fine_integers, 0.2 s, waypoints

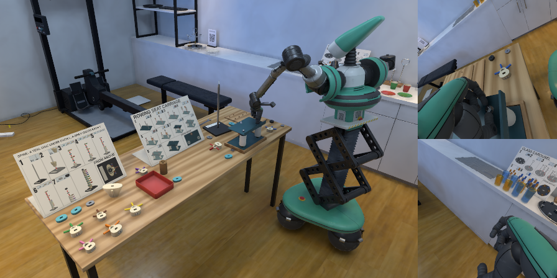R 546 -363 169, 27 22 -94, 64 -77 1, 34, tips 16 13 110, 15 80 110, 6 44 74, -10 40 66, -21 39 60. L 288 432 121, 0 0 -100, -66 75 0, 6, tips 18 -32 106, 18 -62 108, 6 -43 74, -10 -40 65, -22 -39 59. Base. Camera -1009 1512 940, 76 -43 -49, -49 -87 1
54635,-36278,16937,-28070,-10142,-5047,3395,1554,1295,10971,1525,8001,11028,610,4377,7445,-997,4003,6594,-2105,3935,5956,28781,43244,12056,11089,-29391,2,581,1793,-3170,10592,1830,-6186,10755,636,-4315,7356,-967,-4009,6542,-2171,-3923,5892,0,0,0

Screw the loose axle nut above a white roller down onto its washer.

54650,-36268,16921,-28078,-10140,-5035,3401,1558,1303,10967,1515,7986,11023,629,4368,7480,-1002,4011,6521,-2147,3926,5893,28685,43321,12026,13383,-28426,-1,139,1789,-3403,10632,1833,-5955,10787,635,-4327,7461,-968,-4016,6643,-2144,-3927,5862,3,1,2
